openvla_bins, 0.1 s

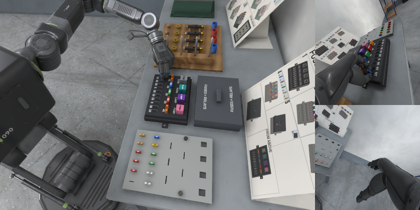R -262 184 299, 6 59 81, 90 32 -30, 96, tips 15 -12 123, 21 106 124, 4 106 125, -13 107 122, -28 104 102. L 22 -132 862, 12 75 65, -39 -57 72, 5, tips 14 -39 123, 23 -61 126, 6 -57 124, -10 -43 56, -22 -42 50. Base. Camera 655, -6 -59 -81

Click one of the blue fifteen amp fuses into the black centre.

128 128 128 128 128 128 255 128 128 128 128 128 128 128 128 128 128 128 128 128 128 128 128 128 128 128 128 128 13 128 128 128 128 128 128 128 128 128 128 128 128 128 128 128 128 128 128
